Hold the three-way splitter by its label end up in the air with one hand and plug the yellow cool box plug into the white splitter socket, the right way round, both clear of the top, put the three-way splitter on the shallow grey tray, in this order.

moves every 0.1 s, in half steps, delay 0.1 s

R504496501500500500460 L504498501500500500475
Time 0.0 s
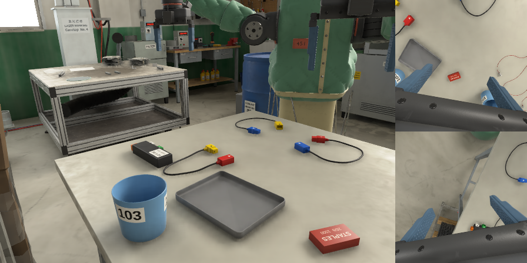C520 R479519507500600500593500464110e449445629 L564520377500600500594500465110e682480423

R507500492498504499460 L489500507502498501500
R510506476496510499460 L469506517503496503500
R514512458493524495462 L447512526506488506500
R519518445489542490500 L432518531512480508500
R524526436486554485500 L420524536516474510500e430532501
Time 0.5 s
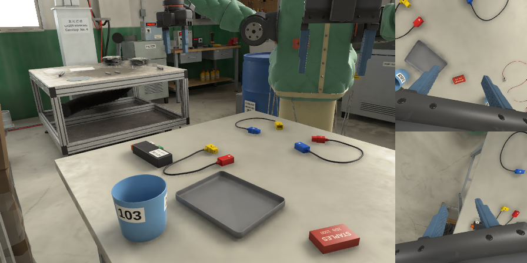C520 R482522499503600495586495448055e450441622 L553523381496600505596505473085e674483422

R527530429485562482500 L410532541519470513500e421532502
R529536423484566480500 L404534545521468514500
R530542419485568476500 L399540547521468512500
R531544418486568472500 L394544548522468510500
R531548418489566471500 L397548547525470509500e410552515
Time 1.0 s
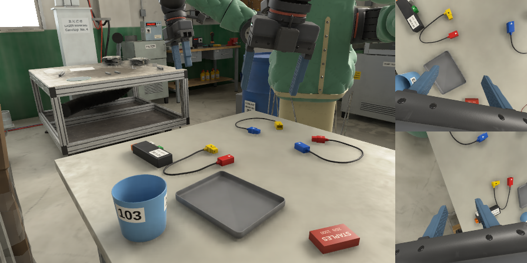C520 R488532481514597480547476415055e451437610 L530532391485597519599516500085e660490423

R531552418490566469500 L394550548526470509500
R530552419490564467500 L400548546525470509500
R529554423493562464500 L403554547525470507500
R529554423494562462500 L404552545526470505500e408560534
R527552429495560460500 L412550541526472505500e410554534
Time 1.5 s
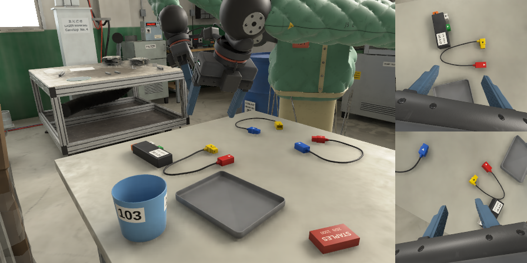C520 R495547459525590463483467407055e453433588 L502547403471589535593518531085e639504427

R528552431496560456500 L415550543528472504500e412556539
R525550435499558455500 L423550539528472504500e414558540
R525550441499556453500 L428550536529474502500e420558546
R521546450501550456500 L443546531529476502500e428554543
R519544458502544458500 L452540530527480501500
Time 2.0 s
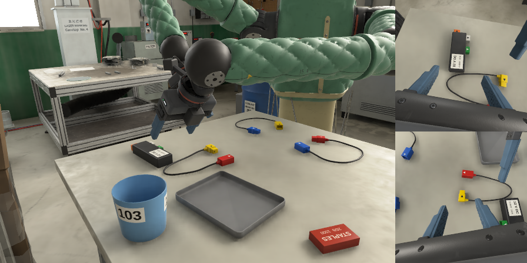C520 R502562442535577447429485431055e453439569 L480561412460577549582507557085e621517435

R516536467500530468500 L464534524519486500500
R513536475500518483500 L473536522508492501500
R509524486500508494500 L489526513502496501500
R511508493
L504496501
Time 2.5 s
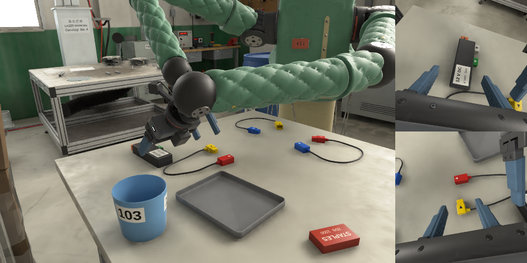C520 R504571435538571441416500446055e450450560 L472570417455571554577500564085e613526441

hold
R501498503
hold
hold
R504494501
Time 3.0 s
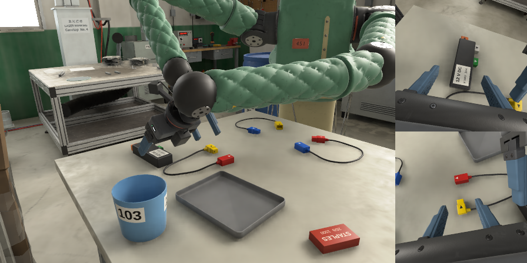C520 R504571435538571441416500446055e450451560 L472570417455571554577500564085e613526441

hold
hold
hold
R506500502 L500504513
R508506501498500499500 L497514522
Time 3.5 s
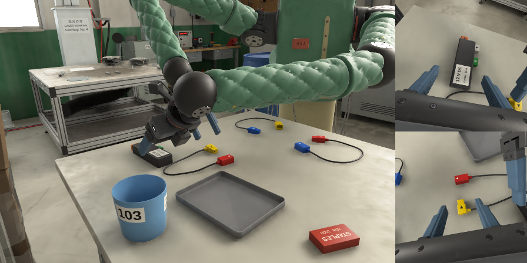C520 R505571435538571441416500446055e450450560 L472570417455571554577500564085e613526441

R511514498 L494524523
R511520493500500500481 L493528519501500503477
R509522493 L495526515
R508520494 L497522509500500500500
R508512496 L497514508
